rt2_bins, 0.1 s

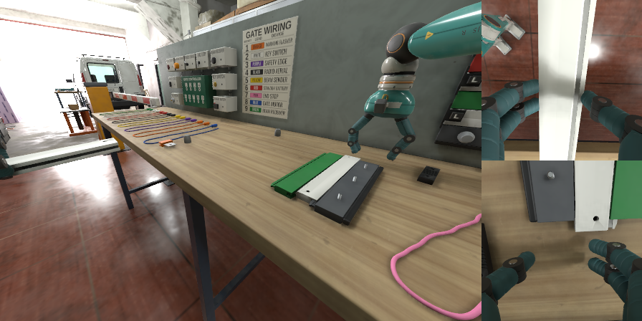R 622 -348 896, -1 0 -100, 73 69 0, 59, tips 0 -39 145, 12 38 147, -12 38 147. L 396 310 965, 1 -1 -100, 72 69 0, 42, tips 0 30 145, 12 -30 146, -12 -30 146. Base. Head 0 24. Camera 200 0 1054, 91 0 -41, 0 -100 0

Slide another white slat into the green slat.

0 128 129 125 128 128 128 133 128 128 128 128 128 128 128 128 128 128 128 128 128 128 128 200 128 128 128 128 128 128 128 128 128 128 128 128 128 128
